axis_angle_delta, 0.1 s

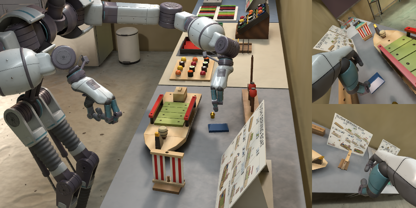R 528 -465 283, 1 0 -100, 98 -21 1, 16, tips 24 32 133, 26 84 135, 9 54 93. L 804 55 127, -1 -1 -100, -8 100 -1, 41, tips 21 -15 147, 22 -100 148, 9 -54 93. Base. Camera 1179 -1624 1000, -33 83 -45, 94 34 -6

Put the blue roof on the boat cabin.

right position: 0.0 0.0 0.0; thumb: 0.0 0.0 0.0; index: 0.0 0.0 0.0; middle: 0.0 0.0 0.0
left position: 0.5 0.8 -3.3; rotation: 0.05 -0.03 1.00 8.5; gripper: 4.1; thumb: 0.0 0.0 0.0; index: 0.0 -0.1 0.0; middle: 0.0 0.0 0.0
